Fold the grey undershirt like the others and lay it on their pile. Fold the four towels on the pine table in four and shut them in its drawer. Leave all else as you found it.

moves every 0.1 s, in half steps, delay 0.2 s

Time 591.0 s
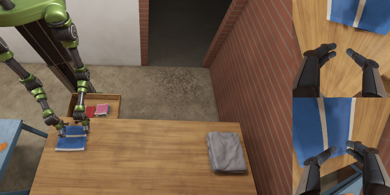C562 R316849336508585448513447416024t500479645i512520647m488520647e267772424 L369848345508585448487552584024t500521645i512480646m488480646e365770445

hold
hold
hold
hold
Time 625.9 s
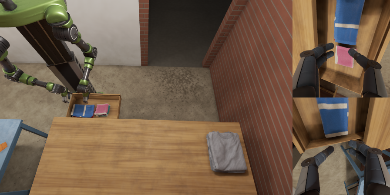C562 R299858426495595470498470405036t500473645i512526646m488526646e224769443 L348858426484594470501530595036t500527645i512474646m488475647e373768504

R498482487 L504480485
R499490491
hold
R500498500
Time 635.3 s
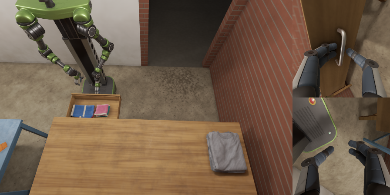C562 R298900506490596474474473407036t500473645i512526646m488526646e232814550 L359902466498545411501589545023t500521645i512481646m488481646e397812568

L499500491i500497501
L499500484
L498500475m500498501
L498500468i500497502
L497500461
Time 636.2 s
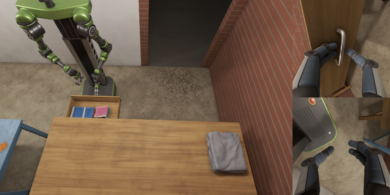C562 R298900506490596474474473407036t500473645i512526646m488526646e232814550 L358902459498545411501589545023t500521645i512481647m488480647e391814566

L497500439
L497500439m500498500
L497500439497500499500i500496500
L496500440
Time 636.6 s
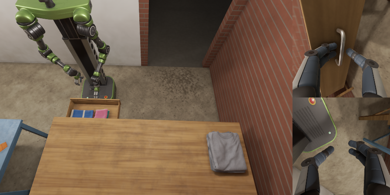C562 R298900505490596474474473407036t500473645i512526646m488526646e232814550 L358902450497544410501590544024t500521645i512481647m488480647e386817561

L496500440
L496498440
L497498439498500501500
L497498439
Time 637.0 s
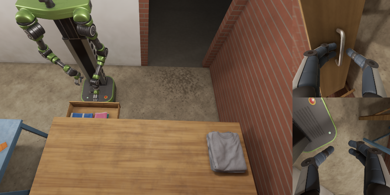C562 R298900505490596474474473407036t500473645i512526646m488526646e232814550 L358903440497543410502590543024t500521645i512480646m488480646e381819554

L497500439
L497500442
L497500442
L497500442497498499500
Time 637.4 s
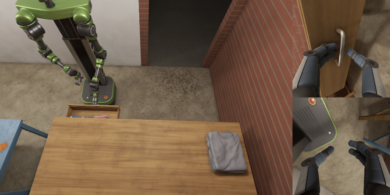C562 R298900505490596474474473407036t500473645i512526646m488526646e232814550 L357903431497542409501591542024t500521645i512480646m488480646e378821546

R500500500 L497500439i500497502m500499501
L497498439
L498498441
L497500442500500500500
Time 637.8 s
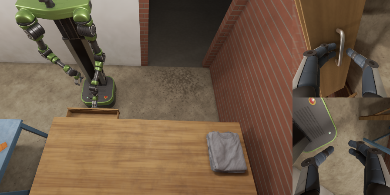C562 R298900505490596474474473407036t500473645i512526646m488526646e232814550 L357903421498541409501591541024t500521645i512479646m488480647e376822538

L497500442i500497501
L497500442
L497500442500500500500
L497500446
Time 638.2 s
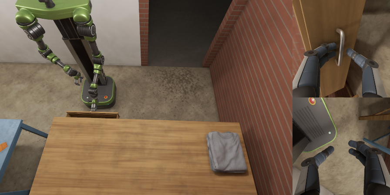C562 R298900505490596474474473407036t500473645i512526646m488526646e232814550 L356903411498541409501591541024t500521645i512480647m488479647e374823529

L498500451498500501500m500500499
L499500455i500498500
L499498462
L499500470
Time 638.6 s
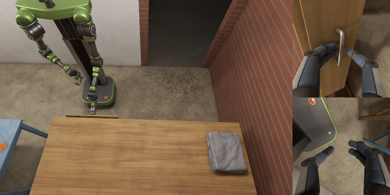C562 R298900505490596474474473407036t500473645i512526646m488526646e232814550 L356903402498540408501592540025t500521645i512479647m488479647e372822520

L499500477i500498501
L499500484
hold
hold
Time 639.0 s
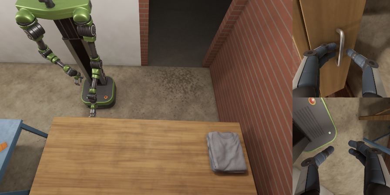C562 R298900505490596475474473407036t500473645i512526646m488526646e232814550 L356903396497540408501592540024t500521645i512480646m488480646e371821514

L500498500499500498500
hold
Li500498501
hold
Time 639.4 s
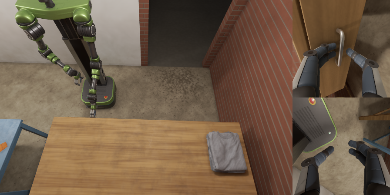C562 R298900505490596475474473407036t500473645i512526646m488526646e232814550 L356903395497540408501592540024t500521645i512480646m488480646e371821512

L500500500
L501500497
L500500493
L499500491
L499500488
L499500488
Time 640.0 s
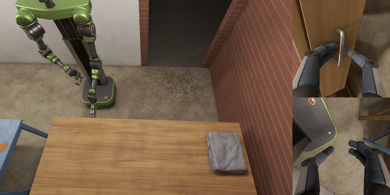C562 R298900505490596474474473407036t500473645i512526646m488526646e232814550 L356903395497539408502592539024t500521645i512480647m488480646e371821512

L499500488
L500498490
L500498490
L500498490
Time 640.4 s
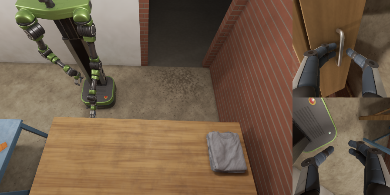C562 R298900505490596475474473407036t500473645i512526646m488526646e232814550 L356903393497539408502592539024t500521645i512480647m488480646e370820510

L499500488
L499500488i500497501
L499500488
L499498488
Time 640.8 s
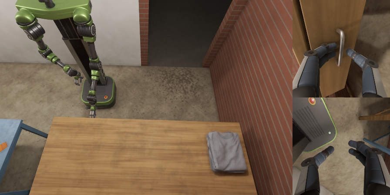C562 R298900505490596475474473407036t500473645i512526646m488526646e232814550 L356903391497539408502592539024t500521645i512481646m488480646e370820508

L499498488
L501498487m500500501
L500500486i500496502m500500501
L500500483
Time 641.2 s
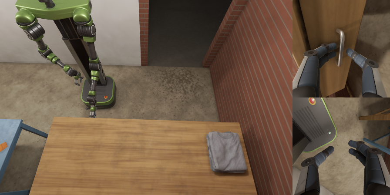C562 R298900505490596474474473407036t500473645i512526646m488526646e232814550 L356903390497539408502592539023t500521645i512481646m488480646e370819506

L500500500
Li500494503m500497502
Li500493503
Li500494502m500498501
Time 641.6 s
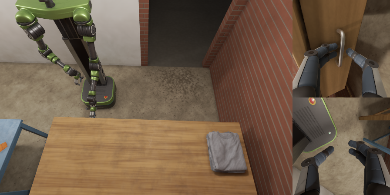C562 R298900506490596474474472407036t500473645i512526646m488526646e232814550 L356903390497539408502592539021t500521645i512483646m488483646e370819506

Li500494502
Lm500498500
L500494500
L501490504i500493502
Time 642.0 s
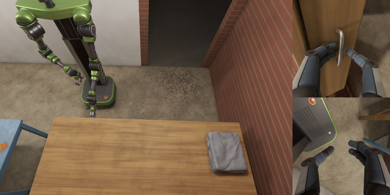C562 R298900505490596475474473407036t500473645i512526646m488526646e232814550 L356903390497539408502592539023t500521645i512481647m488481647e370819507

L501488512
L501490523
L501494530m500501500
L501496538i500502499
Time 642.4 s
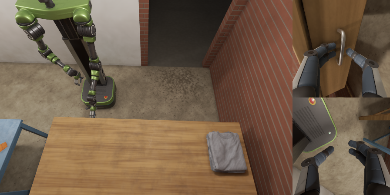C562 R298900505490596475474473407036t500473645i512526646m488526646e232814550 L356902391497539408502592539026t500521645i512477648m488479647e370820508

L501498538i500505498
L501498538
L501496538
L501496538
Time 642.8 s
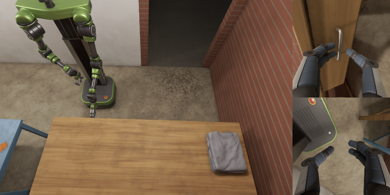C562 R298900505490596475474473407036t500473645i512526646m488526646e232814550 L356901397498540408502592540025t500521645i512478647m488480647e371821515

L502496535
L501496530
L500498522
hold
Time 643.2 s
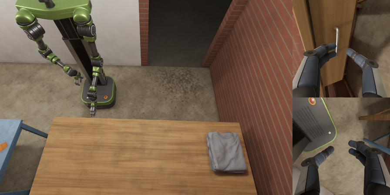C562 R298900505490596475474473407036t500473645i512526646m488526646e232814550 L356901403498539408502592539024t500521645i512479647m488480647e372822521

hold
hold
R498496497t500495500i500504500m500504500 L503490519503500501500t500504500i500496500m500495500
R497490492t500487500i500513500m500513500 L505478540508500502500t500513500i500488500m500487500
R494484487t500479500i500521500m500521500 L507464568513500501500t500520500i500480500m500479500
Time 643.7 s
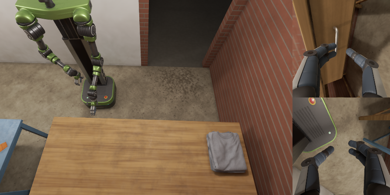C562 R298900505490596475474473407036t500473645i512526646m488526646e232814550 L356901405498539408502592539024t500521645i512479647m488480647e373822524

R492478484t500475500i500526500m500526500 L508450584517500500500t500525500i500475500m500474500
R489476481t500473500i500527500m500527500 L511442591519500499500t500527500i500472500m500472500
R488478479t500474500i500528500m500528500 L511436591519498499500t500526500i500471500m500472500
R487478477492496498500t500481500i500517500m500517500 L513432588519498499500t500528499i500476500m500476500
